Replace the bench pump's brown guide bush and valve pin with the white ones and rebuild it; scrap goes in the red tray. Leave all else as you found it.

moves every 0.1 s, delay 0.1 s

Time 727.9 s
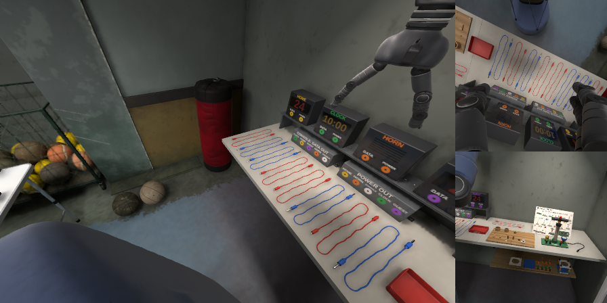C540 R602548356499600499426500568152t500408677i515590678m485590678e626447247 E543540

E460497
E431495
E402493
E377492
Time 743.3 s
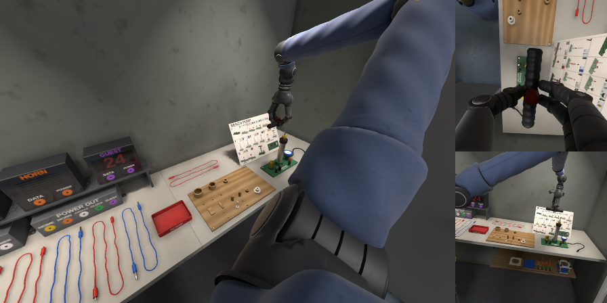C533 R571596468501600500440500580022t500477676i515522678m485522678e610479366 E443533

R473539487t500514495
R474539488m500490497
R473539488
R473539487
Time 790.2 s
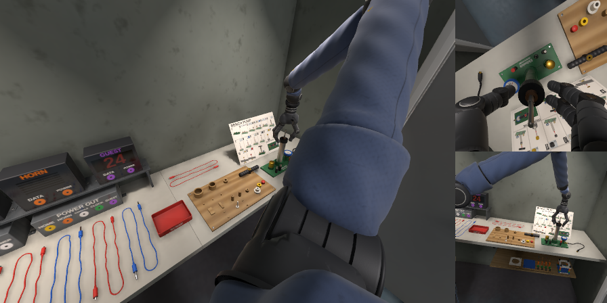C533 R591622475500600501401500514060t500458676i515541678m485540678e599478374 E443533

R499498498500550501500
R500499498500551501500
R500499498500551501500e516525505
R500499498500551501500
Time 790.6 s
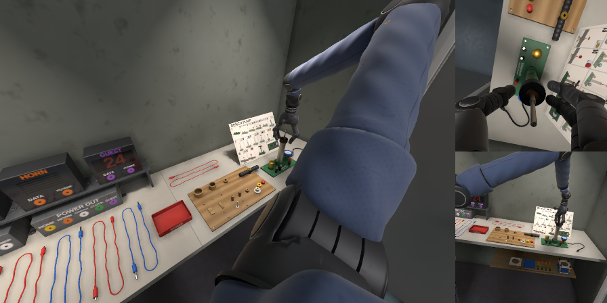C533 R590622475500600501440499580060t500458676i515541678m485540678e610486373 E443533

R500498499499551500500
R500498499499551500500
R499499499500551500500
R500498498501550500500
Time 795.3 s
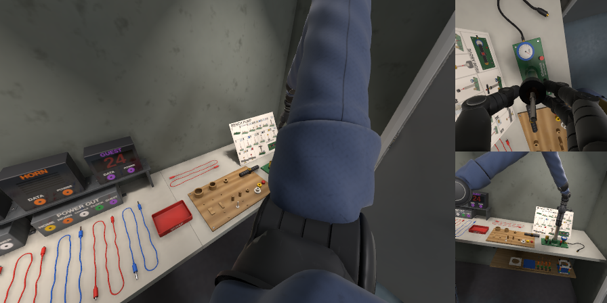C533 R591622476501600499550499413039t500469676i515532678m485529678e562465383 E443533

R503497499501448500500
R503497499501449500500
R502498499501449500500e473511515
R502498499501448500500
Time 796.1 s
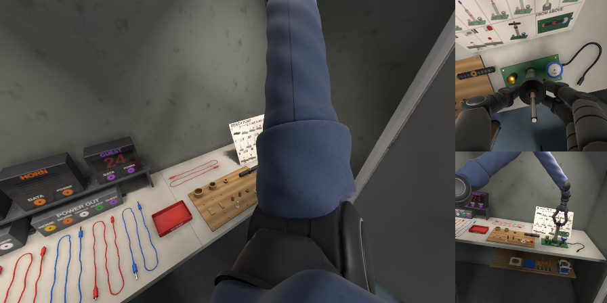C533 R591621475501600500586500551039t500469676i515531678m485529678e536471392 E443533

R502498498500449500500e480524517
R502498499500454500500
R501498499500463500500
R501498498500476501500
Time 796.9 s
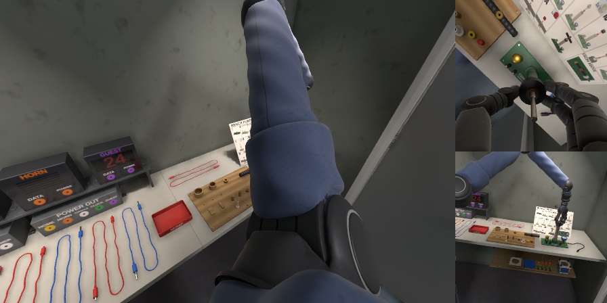C533 R592621475500600500516500599039t500469676i515532678m485529678e526478397 E443533

R500496498
R500492498
R500491498
hold
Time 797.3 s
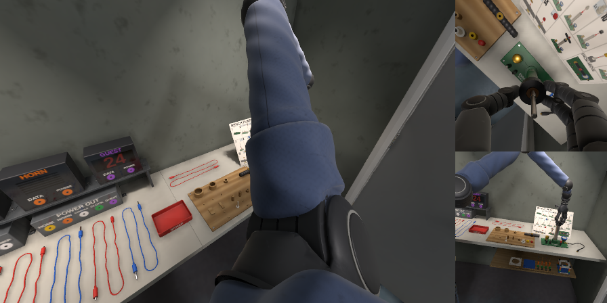C533 R592619475500600500516500599039t500469676i515531678m485529678e526477396 E443533

hold
hold
hold
R500492499
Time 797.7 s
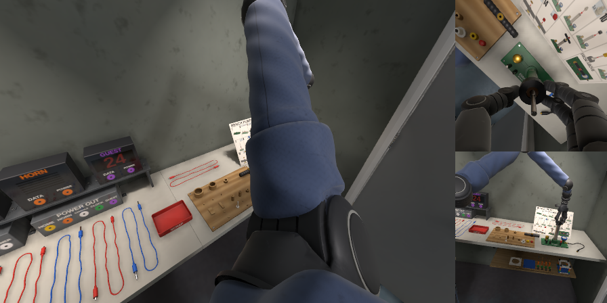C533 R592619475500600500516500599039t500469676i515531678m485529678e526477396 E443533

R500486498500502500500
R500484498500509500500
R501483498500518500500
R501480499500528500500
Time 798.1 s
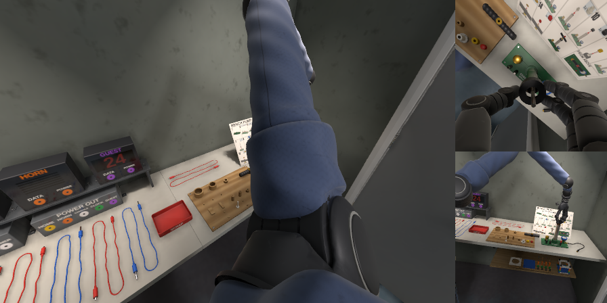C533 R592613475500600500530500595039t500469676i515531678m485529678e528472393 E443533

R500476499500535500500
R499474499500538500500
R499475499500539500500
R499480499500539500500
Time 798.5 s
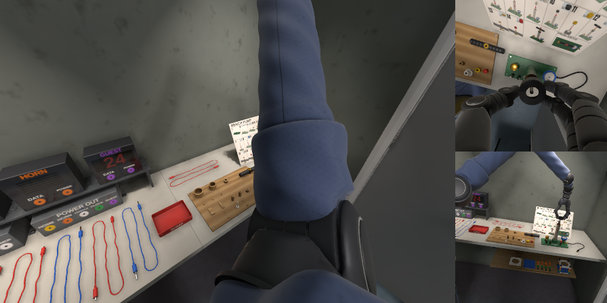C533 R592603475500600500577500564039t500469676i515531678m485529678e535462385 E443533

R500484500500537500500
R500486500500531500500
R499488499500523500500
R499492498500512500500
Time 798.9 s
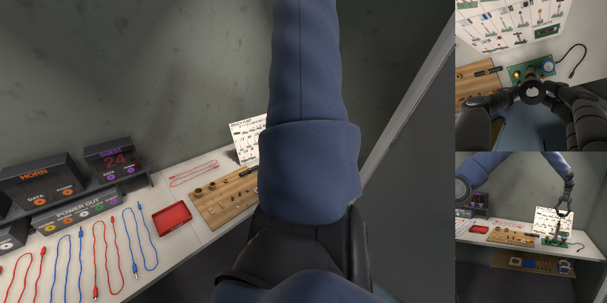C533 R591598476500600500598500521039t500469676i515531678m485529678e542457380 E443533

R500496498
hold
hold
hold
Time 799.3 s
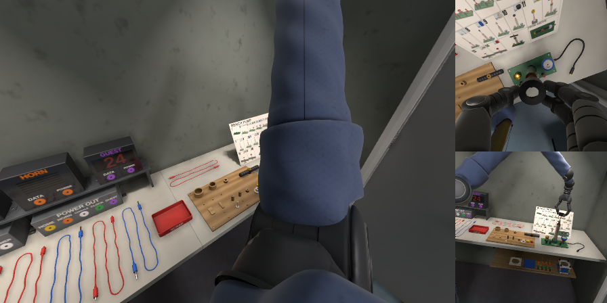C533 R591597476500600500598500519039t500469676i515531678m485529678e542456379 E443533

hold
R490495493501504500500
R480493487501509500500e489494496
R476494485500510500500e488494496
R477498486500509500500e493496497
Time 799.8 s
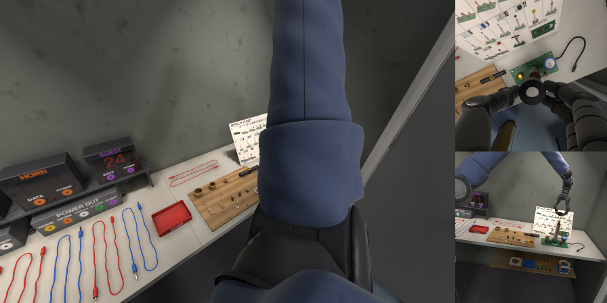C533 R586596472500600501600500510039t500469676i515531678m485529678e537452376 E443533

R479501487500509500500e502495494
R476502486500511500500e522490486
R468506481500514500500e535489482
R462511476500516500500e535493485
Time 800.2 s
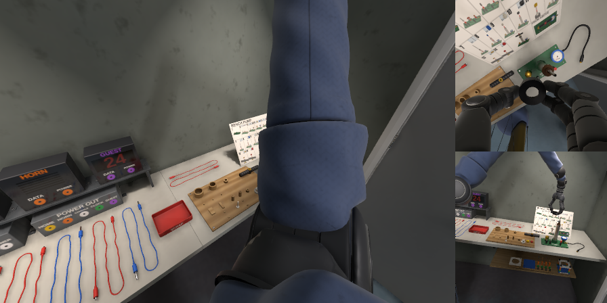C533 R575598467500600501600500494039t500469676i515531678m485529678e545446367 E443533

R459517476500517500500e536501493
R460522477499518500500e543509500
R462526478499518500500e549518506
R465529479500518500500e553527511
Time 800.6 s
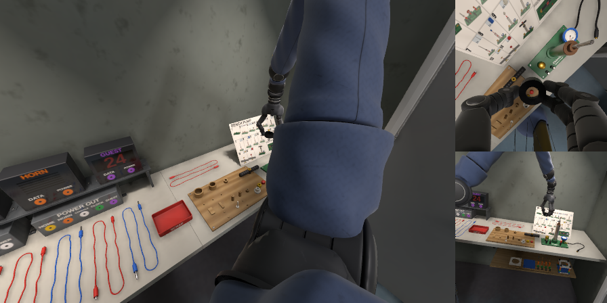C533 R557607457500600500594500467039t500469676i515531678m485529678e563447365 E443533

R467531480500518500500e553535517
R467531481500518501500e538536521
R467533481500517501500e518531524
R467534481500517500500
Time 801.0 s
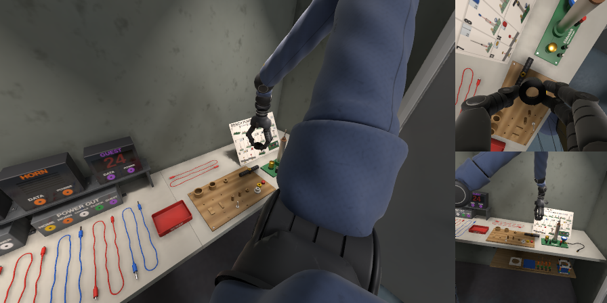C533 R542621449500600500582500443039t500469676i515531678m485529678e578460371 E443533

R467534481500518500500
R469534481500517500500
R470535481500514500500
R470535482500509501500
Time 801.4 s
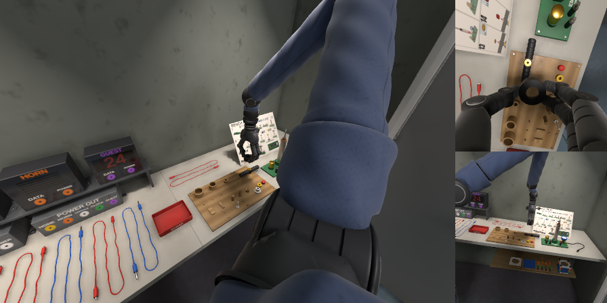C533 R528637441501600500564499424039t500469676i515531678m485529678e579472382 E443533

R470535482500504501500
R472536483
R480539488e491536527
R489539493e494535524
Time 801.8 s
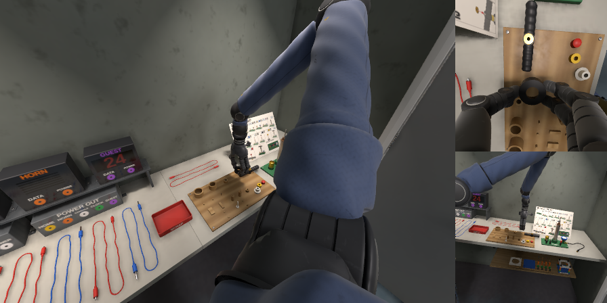C533 R515654434501600500560499420039t500469676i515531678m485529678e575486394 E443533

R496530497
R499520498
R500512498
R500506498
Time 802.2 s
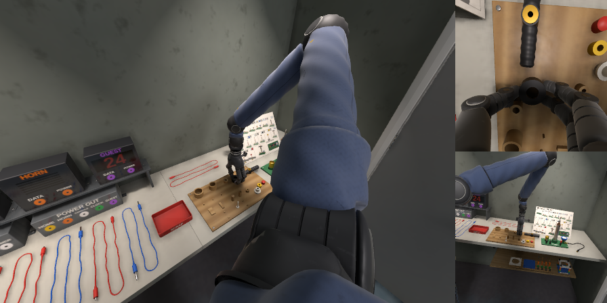C533 R514667432500600500560499420039t500469676i515531678m485529678e574495398 E443533

R500503499
hold
hold
R500501499501501501500t500513496i500489497m500490497
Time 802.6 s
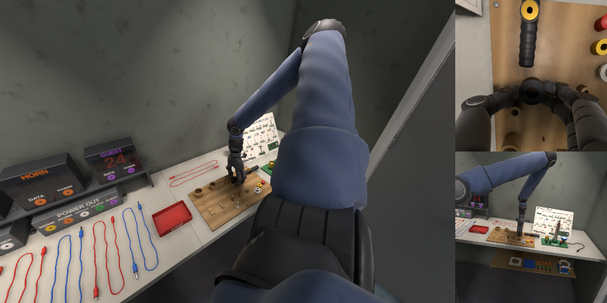C533 R514668433501600499560499420039t500469676i515531678m485529678e574495400 E443533

R500500499t500503499i500497499m500498499
Rt500499500i500501500m500501500
Rt500498500i500502500m500502500
Rt500497500i500504500m500503500
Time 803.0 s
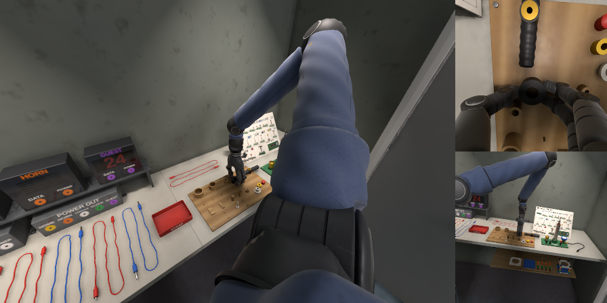C533 R514668433501600500559499420042t500467676i515532678m485530677e574495399 E443533

R500498498t500495500i500506501m500507501
R500489498t500491500i500511501m500512501
R502477499i500511501m500513501
R511465504t500496500i500504500m500506500
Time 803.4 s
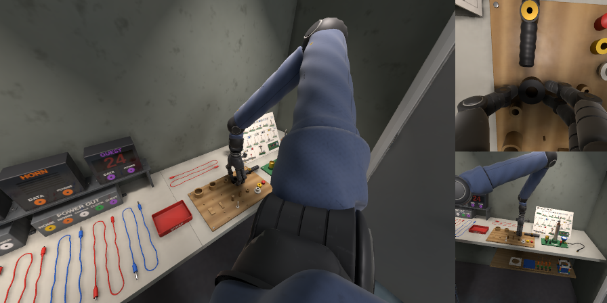C533 R514665432500600500559500419056t500461676i515539678m485538678e575491396 E443533

R521460509m500501500e506471480
R530463515i500498500e507473479
R537468520i500498500
R539470521
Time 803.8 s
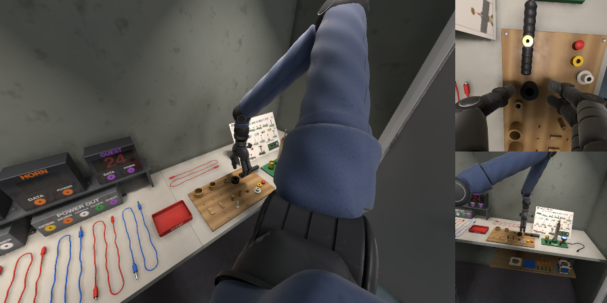C533 R524649438500600500559500419061t500458676i515542678m485541678e580478387 E443533

R540470521
R539470520
R539469520
R539469520
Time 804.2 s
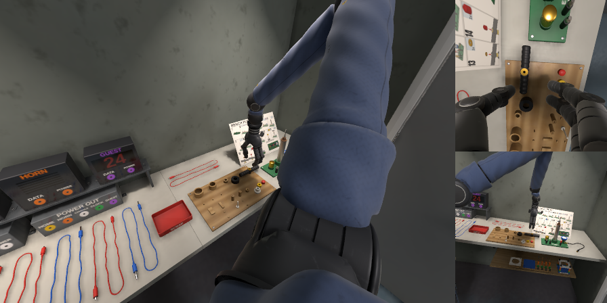C533 R541637448499600500559500419060t500458676i515541678m485541678e584469377 E443533

R539470520
R539470521500500499500
R539470520e497492495
R539469520
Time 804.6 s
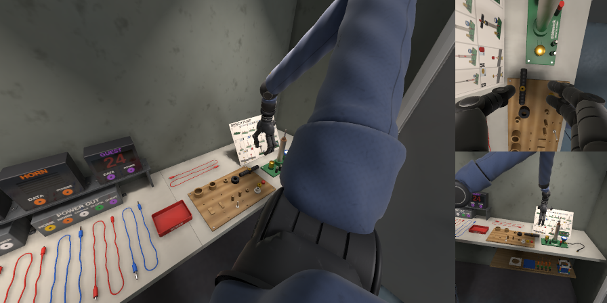C533 R558624458500600500559500420060t500458676i515541678m485541678e585464372 E443533

R539469520
R539470520
R539470520
R538471520
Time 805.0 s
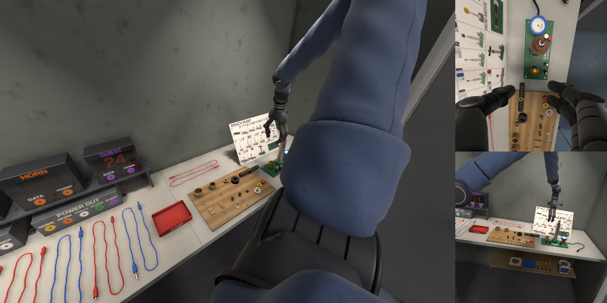C533 R575611468500600500559500420060t500458676i515541678m485541678e585461369 E443533

R536473518
R528477514
R520483509
R510491504
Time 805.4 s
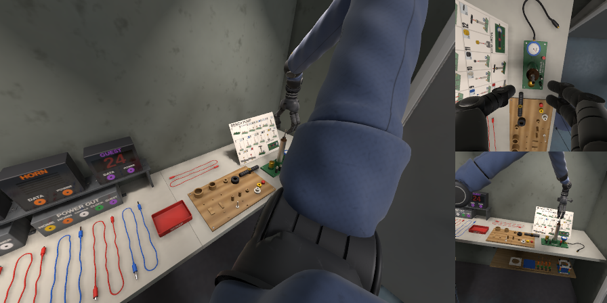C533 R589601475500600500559500420060t500458676i515541678m485541678e584460368 E443533

hold
hold
hold
R500509497t500504500i500495500m500495500
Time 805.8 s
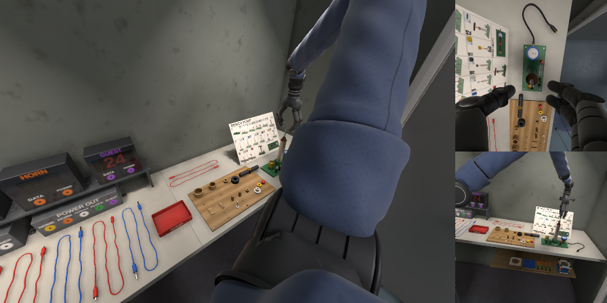C533 R591599476500600500559500419060t500458676i515541678m485541678e584460369 E443533

R500520496t500507500i500493500m500493500
R500531496t500503499i500497499m500497499
R500536496t500502500i500497500m500497500
R500531497t500504500i500495500m500495500
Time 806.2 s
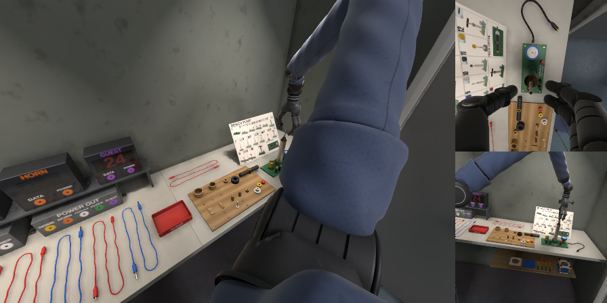C533 R591610475500600500559500419051t500463676i515536678m485536678e587466373 E443533

R500520498t500504501
R500508498t500504501i500495500m500495500
R500501498t500501500i500499500m500499500
Rt500504499i500496499m500496499
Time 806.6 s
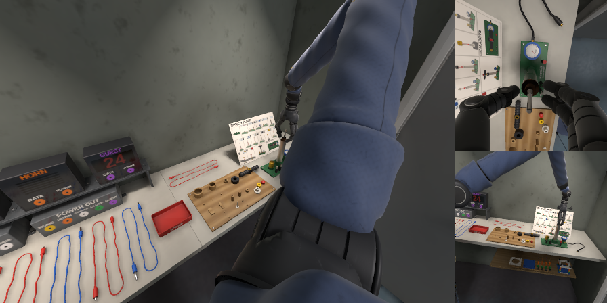C533 R591619475500600500559500419042t500467677i515531678m485531678e588469374 E443533

Rt500502500i500498500m500499500
Rt500503500i500496500m500497500
Rt500504500i500496500m500496500
Rt500505500i500495500m500495500
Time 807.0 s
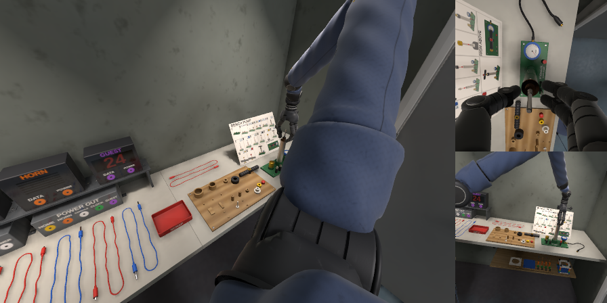C533 R591619475500600500559500419037t500469677i515528678m485529678e588469375 E443533

R500498498t500505500i500495500m500495500
Rt500504500i500495500m500496500
Rt500505500i500495500m500495500
Rt500505500i500495500m500495500
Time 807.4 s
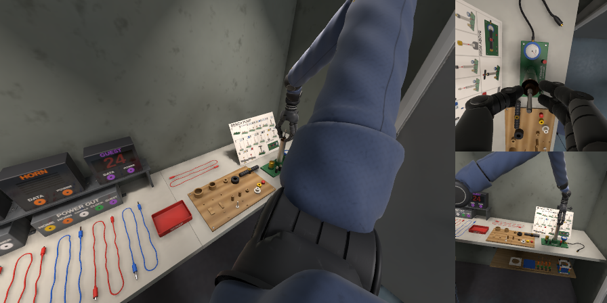C533 R591619475500600500559500419025t500475676i515522678m485524678e588469375 E443533

Rt500504500i500495500m500495500
Rt500499500i500495500m500495500
Rt500499500i500495500m500495500
Ri500500499m500495500
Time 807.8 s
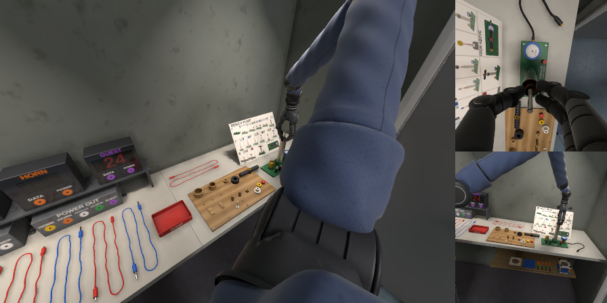C533 R591619475500600500559500419018t500477677i515518678m485518678e588469375 E443533

Ri500501500m500495500
Rm500495500
Rm500495500
Rt500502499i500498499m500499499
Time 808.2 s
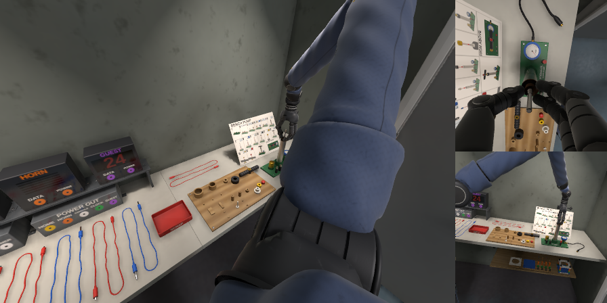C533 R591619475500600500559500419017t500477677i515518678m485513678e588469375 E443533

Rt500505498i500496498m500498498
R500497499t500504499i500497499
R500489499t500504499i500497499
R500480498t500504499m500497499
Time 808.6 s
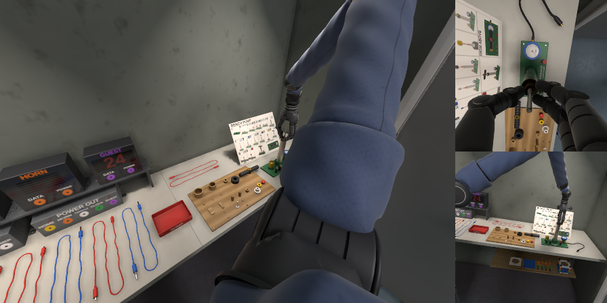C533 R590618475500600500559500419014t500479676i515516677m485513678e587468374 E443533

R500470498t500502499
R500465498t500503499
R500463498t500501500
R500465498
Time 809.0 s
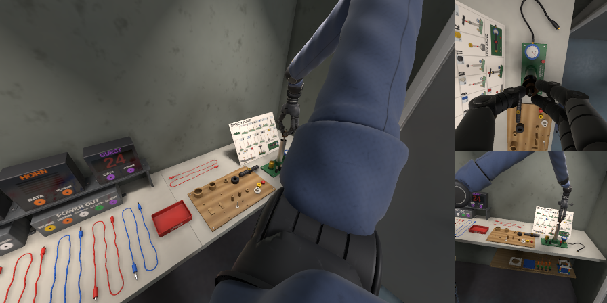C533 R590605475500600500559500420012t500479676i515516677m485511677e585461369 E443533

R501471499
R501479499t500502499
R501489499
R500496498
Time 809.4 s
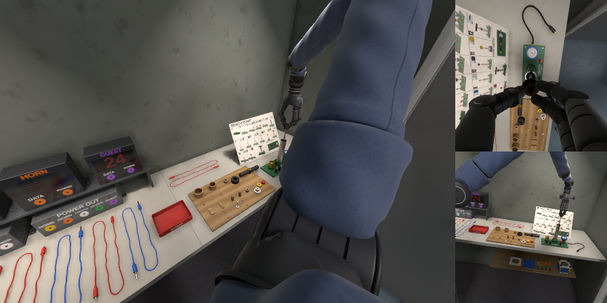C533 R590595475500600500559500419012t500479676i515516677m485510677e583457366 E443533

hold
Rt500502500
R499498497
R491500491
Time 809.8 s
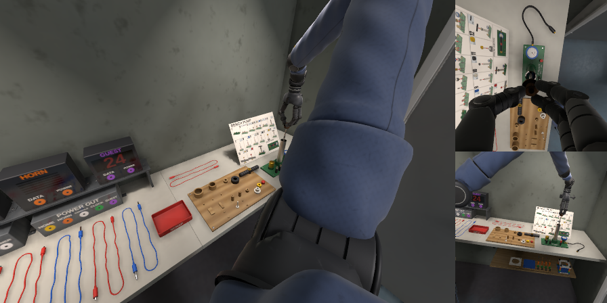C533 R590595475500600500559500419012t500479676i515516677m485510677e583457366 E443533

R480503484
R469505478500503500500
R462506473500507500500
R459508470500511500500
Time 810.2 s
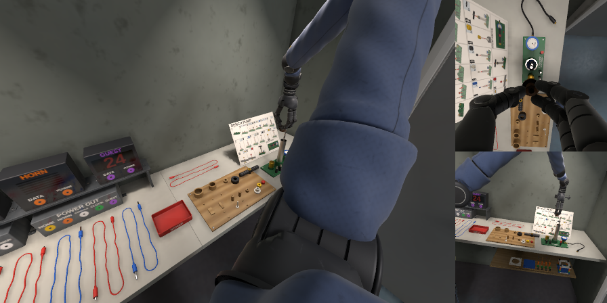C533 R578597466501600500555500417011t500480676i515516677m485510677e584454362 E443533

R458510470500514501500i500497499
R458511470500515501500t500503499m500499500
R459511470500515501500t500504498i500496499
R459511470500515501500t500505498i500495499m500498499e522518505
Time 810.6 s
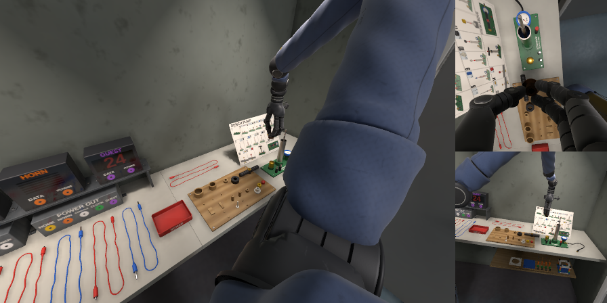C533 R559603453500600501535501406011t500480676i515516677m485510677e588454359 E443533

R458511470499515501500t500505498m500498499e523522509
R459512470499515500500t500505498i500493498m500497499e512518512
R458513471500514500500e503514513
R458513470500514501500e501513514
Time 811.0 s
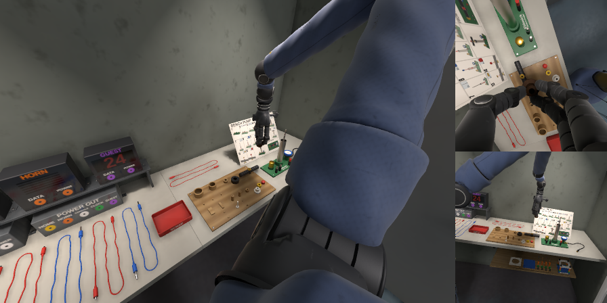C533 R541609441501600501513501401009t500481675i515516678m485508676e594460362 E443533

R458513469499515501500
R459513470499515501500
R459513471500515501500t500505498
R459513471500515501500
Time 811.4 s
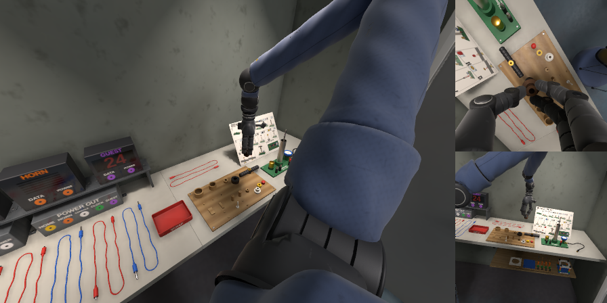C533 R522615428501600501490501401009t500481675i515516678m485508676e593466368 E443533

R459514470499515501500e489517523
R458514470499515501500
R458514470500515501500
R459514471500515501500
